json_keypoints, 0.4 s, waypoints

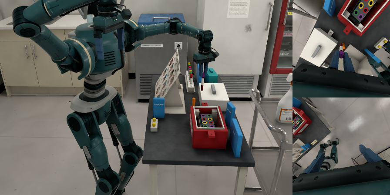R 345 -335 571, 0 0 -100, 0 -100 0, 110. L 465 329 258, 0 0 -100, -67 -75 0, 15. Base. Camera 915 -1107 880, -44 77 -46, 88 48 -2
{"right": {"points": [344.7, -335.0, 690.5, 344.8, -270.0, 570.5, 344.7, -400.0, 570.5]}, "left": {"points": [465.0, 328.3, 378.0, 453.8, 315.9, 258.0, 476.8, 341.6, 258.1]}, "base": [0.0, 0.0, 0.000]}

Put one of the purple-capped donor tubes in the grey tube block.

{"right": {"points": [344.8, -334.9, 690.5, 344.9, -269.8, 570.5, 344.8, -399.8, 570.5]}, "left": {"points": [545.6, 194.5, 374.5, 536.9, 183.0, 254.5, 554.4, 206.4, 254.6]}}
